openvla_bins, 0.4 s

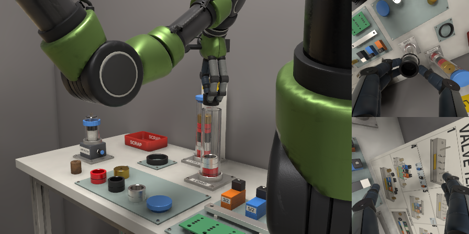R 283 30 667, 34 55 77, 63 -74 25, 126, tips 0 -75 146, 12 74 147, -12 74 147. L 86 -56 841, -1 98 20, -25 -19 95, 30, tips 0 23 144, 12 -25 146, -12 -25 146. Camera 335, 0 -98 -20

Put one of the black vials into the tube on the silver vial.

128 128 128 128 128 128 255 128 128 128 128 128 128 128 128 128 128 128 128 128 128 128 32 128 128 128 128 128 128 128 128 128
